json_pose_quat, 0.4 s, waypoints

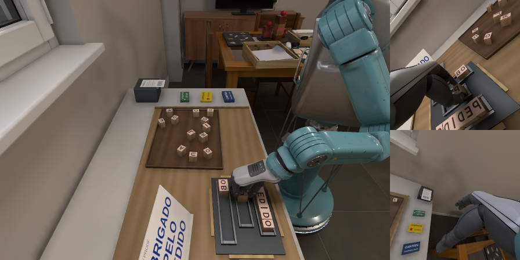R 477 74 448, 0 0 -100, 100 0 0, 96, tips 15 -12 123, 21 106 124, 4 106 125. L 152 572 53, 1 -1 -100, -85 -53 0, 11, tips 15 -28 124, 15 -65 125, 6 -44 63. Base. Camera 83 921 555, 42 -65 -64, -84 -54 -1
{"right": {"position": [0.477, 0.074, 0.448], "rotation": [0.001, -0.708, -0.707, -0.001], "gripper": 0.096, "thumb": [0.015, -0.012, 0.123], "index": [0.021, 0.106, 0.124], "middle": [0.004, 0.106, 0.125]}, "left": {"position": [0.152, 0.572, 0.053], "rotation": [0.001, 0.874, -0.485, 0.008], "gripper": 0.011, "thumb": [0.015, -0.028, 0.124], "index": [0.015, -0.065, 0.125], "middle": [0.006, -0.044, 0.063]}, "base": [0.000, 0.000, 0.000]}

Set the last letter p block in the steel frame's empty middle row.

{"right": {"rotation": [0.000, -0.707, -0.707, 0.000]}, "left": {"position": [0.153, 0.570, 0.043], "rotation": [0.001, 0.874, -0.485, 0.007], "gripper": 0.000, "thumb": [0.016, -0.036, 0.122], "index": [0.017, -0.057, 0.123], "middle": [0.006, -0.044, 0.064]}, "base": [-0.001, 0.000, 0.000]}
